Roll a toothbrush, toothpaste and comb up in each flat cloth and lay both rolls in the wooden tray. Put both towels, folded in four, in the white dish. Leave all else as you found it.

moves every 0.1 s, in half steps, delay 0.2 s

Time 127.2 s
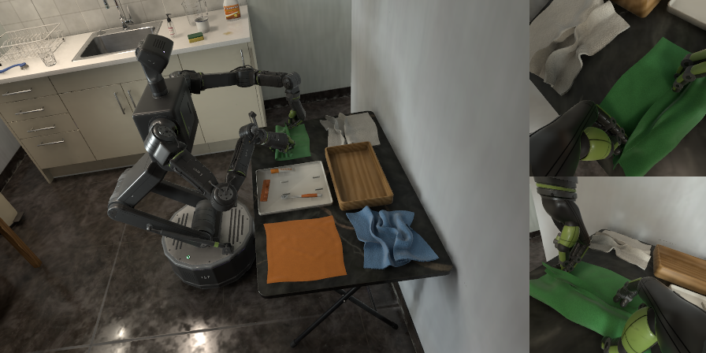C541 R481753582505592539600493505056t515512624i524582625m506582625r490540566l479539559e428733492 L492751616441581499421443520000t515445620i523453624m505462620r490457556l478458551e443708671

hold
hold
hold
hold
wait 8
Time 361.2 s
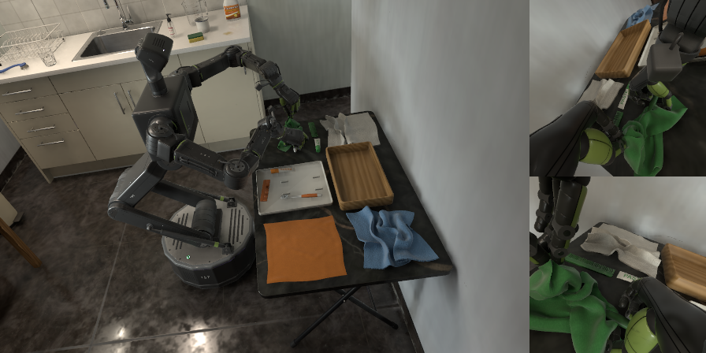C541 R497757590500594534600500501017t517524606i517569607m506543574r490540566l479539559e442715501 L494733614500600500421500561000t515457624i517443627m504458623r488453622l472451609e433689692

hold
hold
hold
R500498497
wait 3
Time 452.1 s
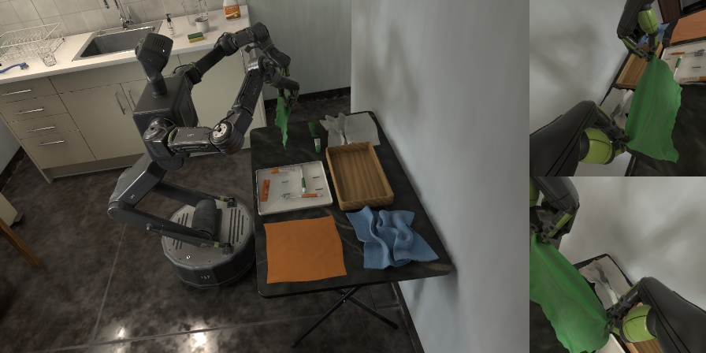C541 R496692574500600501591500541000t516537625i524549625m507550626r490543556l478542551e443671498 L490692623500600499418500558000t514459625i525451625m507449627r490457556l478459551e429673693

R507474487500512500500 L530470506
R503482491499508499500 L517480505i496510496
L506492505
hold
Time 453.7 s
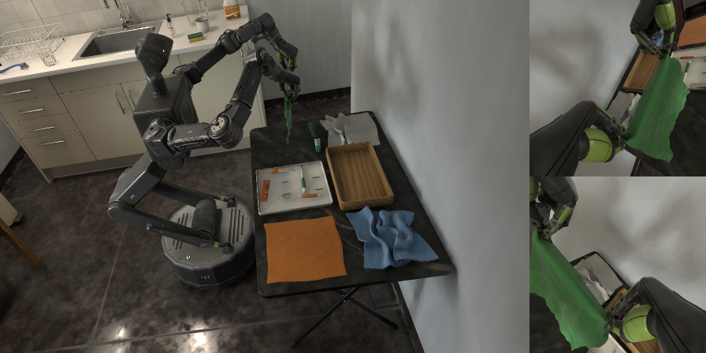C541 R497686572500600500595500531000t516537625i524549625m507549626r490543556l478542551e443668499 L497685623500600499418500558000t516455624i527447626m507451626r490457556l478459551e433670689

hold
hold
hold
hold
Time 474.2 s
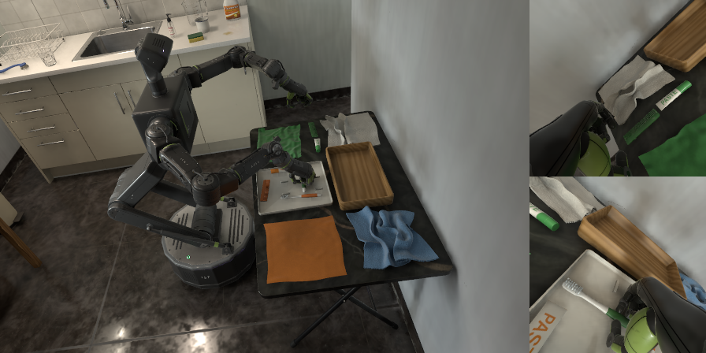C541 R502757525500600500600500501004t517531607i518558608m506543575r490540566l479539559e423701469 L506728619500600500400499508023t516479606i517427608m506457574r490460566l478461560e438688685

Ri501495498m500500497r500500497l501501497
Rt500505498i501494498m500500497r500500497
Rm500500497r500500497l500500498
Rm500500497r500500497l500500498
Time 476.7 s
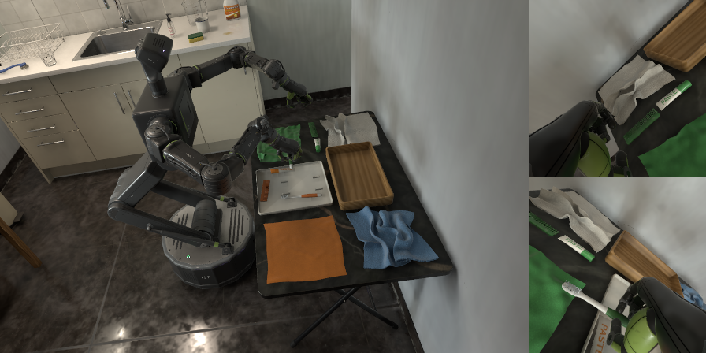C541 R489745551500600500600500501002t518534606i518557608m506545563r490543556l478542551e434697480 L506728619499600500400499508023t516479606i517427608m506457574r490460566l478461560e438688685

R468500563500500506500
R468502563502500507500
R467502565502500507500e530500553 L499498499
R465504566500500506500
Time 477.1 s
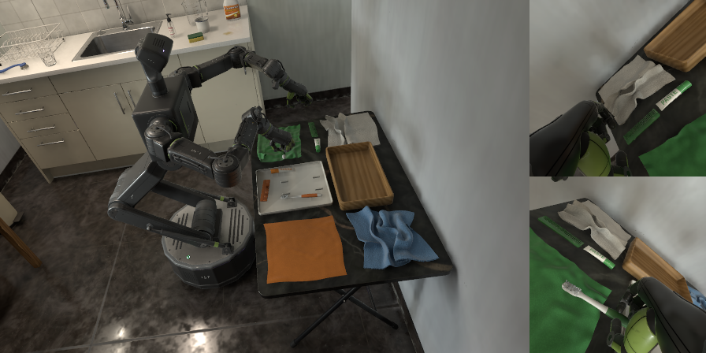C541 R483744565498600500600502500002t518534606i518557608m506545563r490543556l478542551e441699491 L506728619500600500400499508023t516479606i517427608m506457574r490460566l478461560e438688685

R467504565500500506500
R468506560499500507500
R469506556499500507500
R473510549500500506500
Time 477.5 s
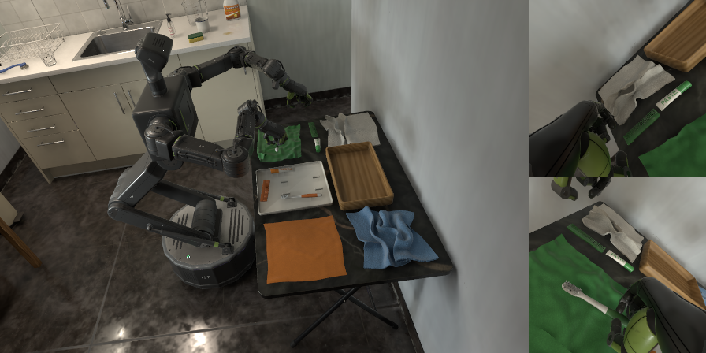C541 R475745580493600500600507500002t518534606i518557608m506545563r490543556l478542551e447700503 L506728619499600500400499508023t516479606i517427608m506457574r490460566l478461560e438688685

R479510540500500506500
R485510527500500506500
R491510516502500504500
R493512507502500504500e502500507
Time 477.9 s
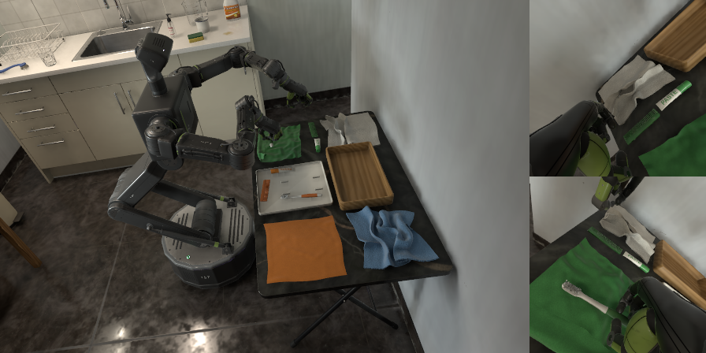C541 R470748590488599500599512500002t518534606i518557608m506545563r490543556l478542551e450702512 L506728619499600500400499508023t516479606i517427608m506457574r490460566l478461560e438688685

R497516500e500502500
R499518499
R499520499
R499514499
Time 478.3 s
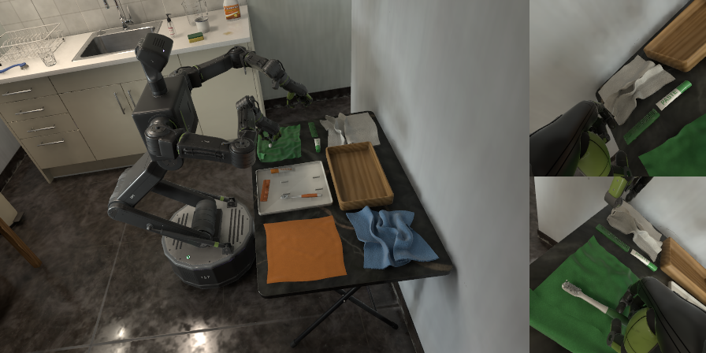C541 R469751591486599500599514500002t518534606i518557608m506545563r490543556l478542551e450703513 L506728619499600500400499508023t516479606i517427608m506457574r490460566l478461560e438688685

hold
hold
hold
hold
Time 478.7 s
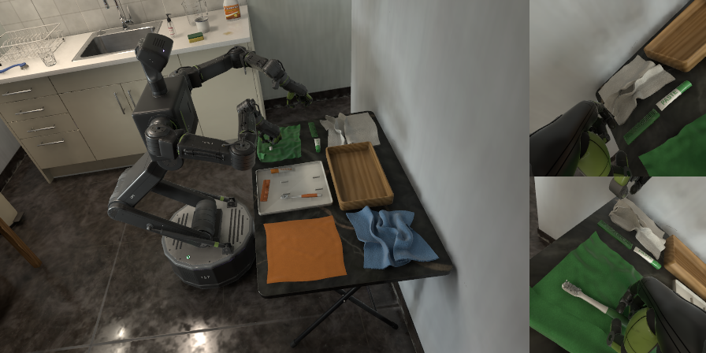C541 R469754591486599500599514500002t518534606i518557608m506545563r490543556l478542551e449704513 L506728619500600500400500508023t516479606i517427608m506457574r490460566l478461560e438688685

hold
R500496497
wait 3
R497504497
R496508496
R493510496
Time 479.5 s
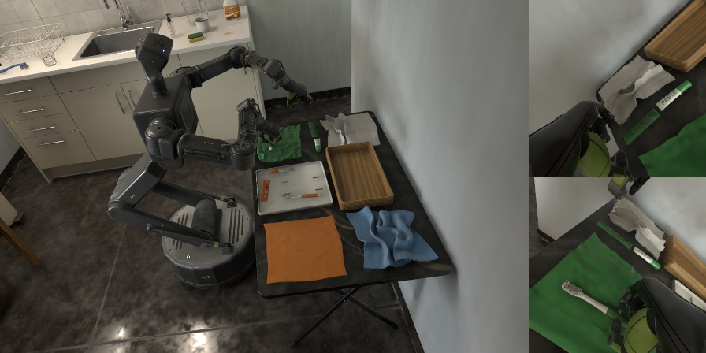C541 R469754591486599500599514500002t518534606i518557608m506545563r490543556l478542551e449704513 L506728619500600500400499508023t516479606i517427608m506457574r490460566l478461560e438688685

R493510496
R496506496
hold
hold
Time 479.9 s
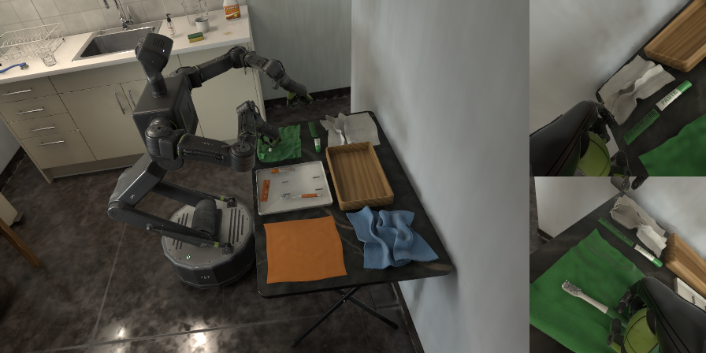C541 R468756591486599500599514500002t518534606i518557608m506545563r490543556l478542551e449706512 L506728619499600500400499508023t516479606i517427608m506457574r490460566l478461560e438688685

hold
Rt500502499i501497499
Rt499500500i500499500
Rt500498500i500502500
Rt500495501i499504500
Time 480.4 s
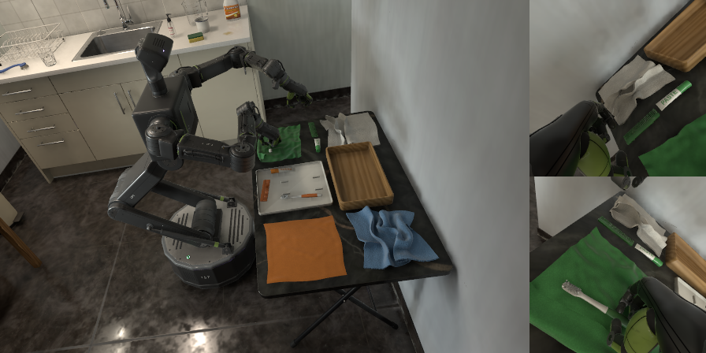C541 R468756590486599500599514500002t518533606i519557608m506545563r490543556l478542551e449706512 L506728619500600500400499508023t516479606i517427608m506457574r490460566l478461560e438688685

Rt500493500i499509499m500499503r500499502l500499501
Rt500496500m500500506r500500504l501498505
Rm500500506r500499505l500499503
Ri500501500m500500506r500497505l501498504
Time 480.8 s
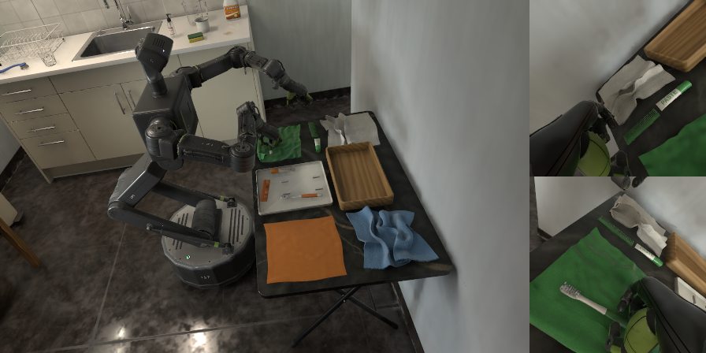C541 R468756590486599500599514500012t518527607i518565607m506544566r490542558l478541553e449706512 L506728619500600500400499508023t516479606i517427608m506457574r490460566l478461560e438688685

Rm500499505r500497504l501498503
Rm500499505r500499504
Rr500500502l500500502
Rr500500502
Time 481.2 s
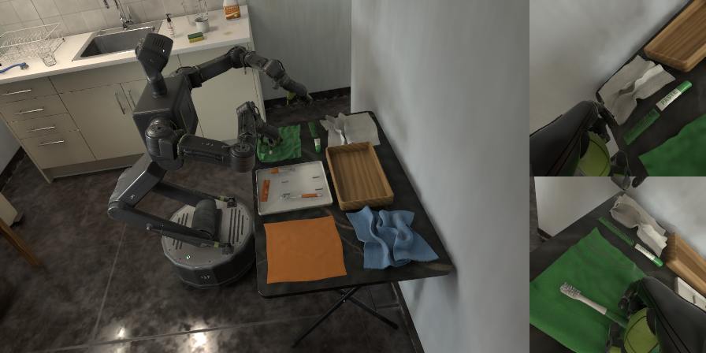C541 R468756590486599500599514500012t518527607i517566607m506543573r490540563l479538557e449706512 L506728619499600500400499508023t516479606i517427608m506457574r490460566l478461560e438688685

Rr500500502l500500501
Rl500500501
R499494499 L497498500501504499500
R499488499 L499496501501510499500
R499478499 L499498504500514500500
R499470499 L499498507500514500500
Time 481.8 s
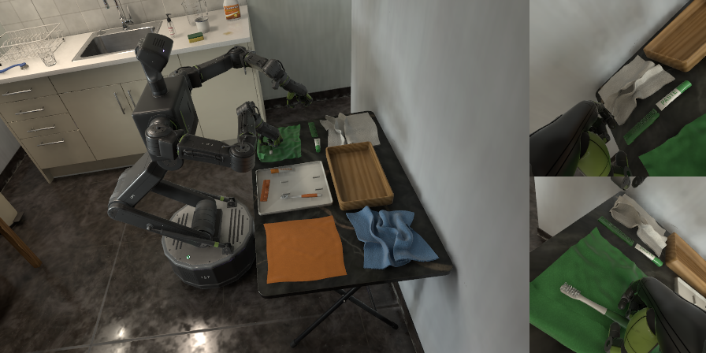C541 R468756590486599500599514500012t518528607i518566607m506543574r490540566l478539559e449705512 L506728619500600501401500511023t516479606i517427608m506457574r490460566l478461560e438688685

R499464499 L499498510500516500500
R500466497 L498498511500516500500
R507470496500500497500t499495500i499505500 L499498513499514499500
R520474491500500494500 L498498514500514500500
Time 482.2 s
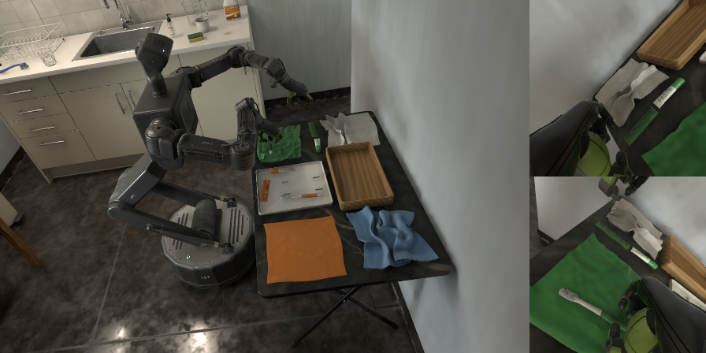C541 R468750590486599500599514500012t518528607i518566607m506543574r490540566l478539559e449702512 L506728621500600501402500522023t516479606i517427608m506457574r490460566l478461560e436689688

R539478485500500492500 L498496517500516500500
R560480477501500490500e497480477 L498496520500516500500
R578480472501500490500 L499498521500516500500
R590482469500500492500 L498498520500516500500
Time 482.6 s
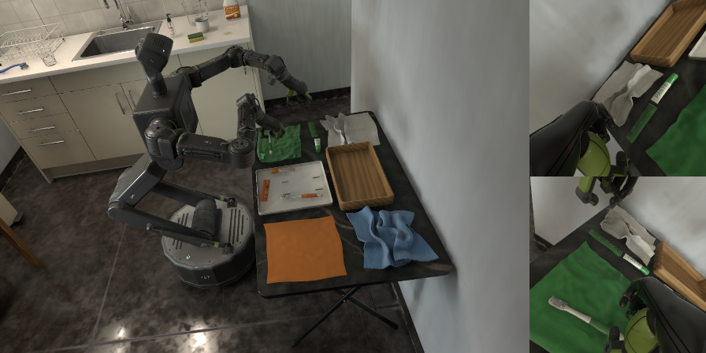C541 R475745588490600500600510500019t517523607i517571608m506543574r490540566l478539559e449699509 L506728625500600500406500533023t516479606i517427608m506457574r490460566l478461560e433689691

R591488470500500492500 L498498517500510500500
R587490472500500489500 L497498509500504500500
R583494476501500490500
R579500481e503496508
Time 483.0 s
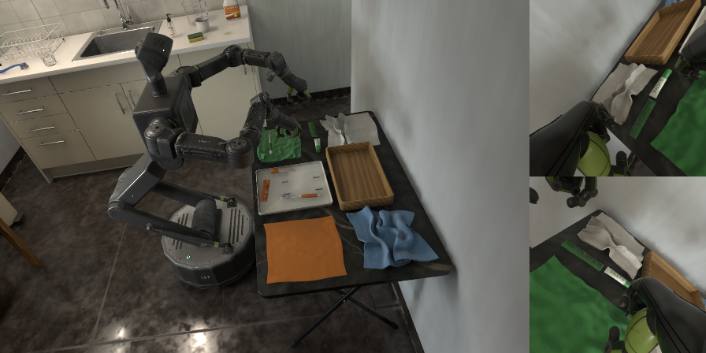C541 R495742582496600500600504500019t517523607i517571608m506543574r490540566l478539559e449697507 L506728629500600500409500542023t516479606i517427608m506457574r490460566l478461560e431690694

R576510484e505496515
R575516485 L499496499
R562520487
R546522489
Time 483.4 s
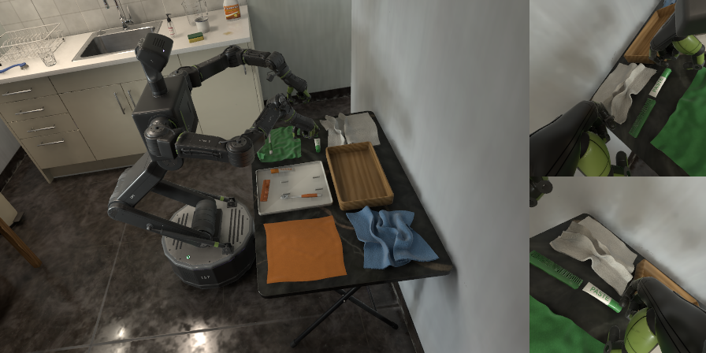C541 R513743578499600500600501500019t517523607i517571608m506543574r490540566l478539559e450697510 L506728629500600500409500542023t516479606i517427608m506457574r490460566l478461560e431690694

R527524495
R510528498
R500522500
R497508500
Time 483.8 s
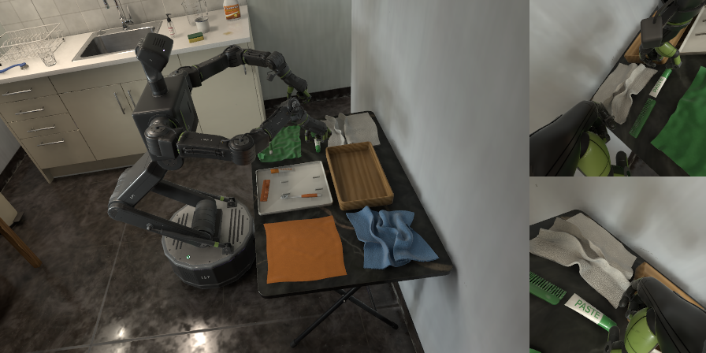C541 R522749576499600500600501500019t517523607i517571608m506543574r490540566l478539559e450700514 L506728629500600500409500542023t516479606i517427608m506457574r490460566l478461560e431690694

hold
hold
hold
hold
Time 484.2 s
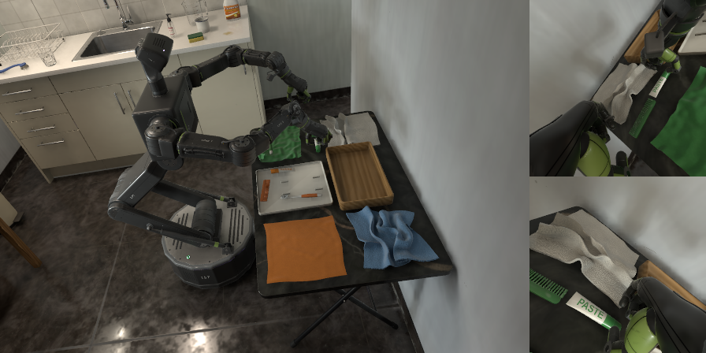C541 R522751576500600500600500500019t517523607i517571608m506543574r490540566l478539559e450700514 L506728629500600500409500542023t516479606i517427608m506457574r490460566l478461560e431690694

hold
L498498496
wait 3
R499506499
R497516500
R496520499
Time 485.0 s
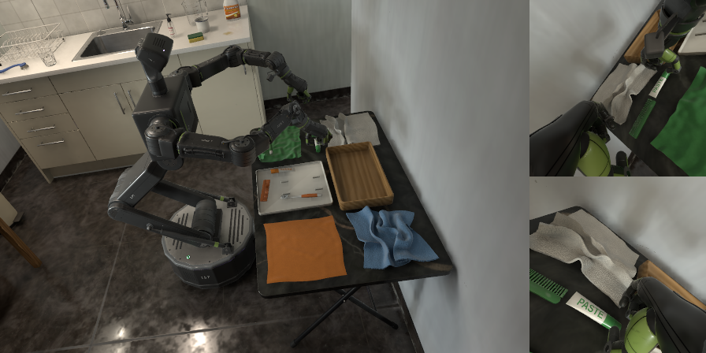C541 R522751576500600500600500500019t517523607i517571608m506543574r490540566l478539559e450701514 L506728629500600500409500542023t516479606i517427608m506457574r490460566l478461560e431690694

R496518499
R496516499
R497516500
R497510500
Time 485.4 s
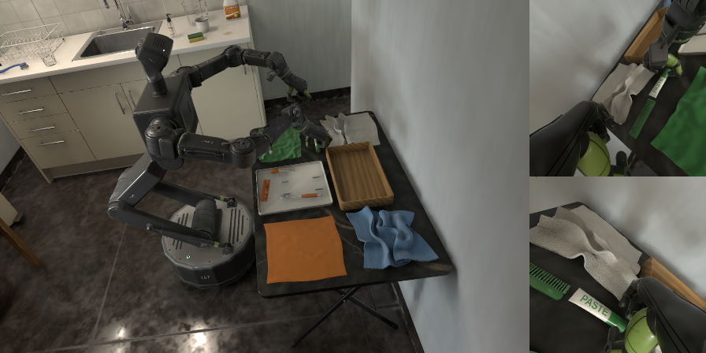C541 R522756577500600500600500500019t517523607i517571608m506543574r490540566l478539559e450703514 L506728629500600500409500542023t516479606i517427608m506457574r490460566l478461560e431690694

hold
hold
hold
Rt501505500i501495500
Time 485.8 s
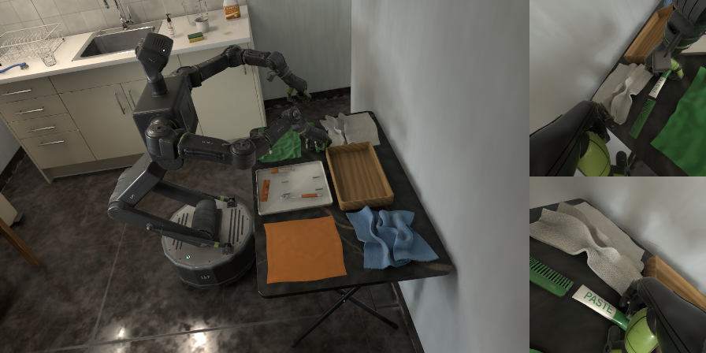C541 R521758577500600500600500500019t517523607i517571608m506543574r490540566l478539559e450704514 L506728629500600500409500542023t516479606i517427608m506457574r490460566l478461560e431690694

hold
hold
Rt500502500i500495500
Ri500495500
Rt499497500i500495500
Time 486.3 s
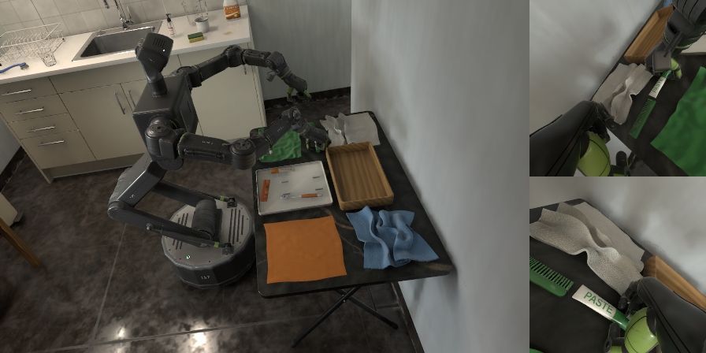C541 R521758577500600500600500500012t518528607i518566608m506543574r490540566l478539559e450704514 L506728629500600500409500542023t516479606i517427608m506457574r490460566l478461560e431690694

Ri500495500
Ri501495500
Ri501495500
R499498499i501495500
